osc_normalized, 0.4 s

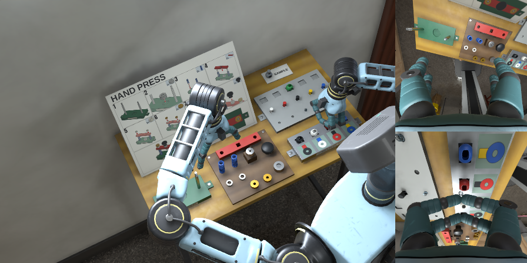R 396 -257 46, 6 20 -98, -97 24 -1, 0, tips 19 -7 109, 19 8 110, -19 6 108, -19 -6 108. L 465 120 244, 0 0 -100, 0 -100 0, 112, tips 19 66 131, 19 -66 131, -19 -66 131, -19 66 131. Base. Camera -139 514 1458, 47 -27 -84, -64 -77 -11

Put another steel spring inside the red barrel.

[-0.017, 0.005, 0.003, 0.000, 0.000, 0.000, 1.00, 0.000, 0.000, 0.000, 0.000, 0.000, 0.000, 0.000, 0.000, 0.000, 0.000, 0.000, 0.000, 0.000, 0.000, 0.000, 0.000, 0.000, 0.000, -1.00, 0.000, 0.000, 0.000, 0.000, 0.000, 0.000, 0.000, 0.000, 0.000, 0.000, 0.000, 0.000, 0.000, 0.000, 0.000]
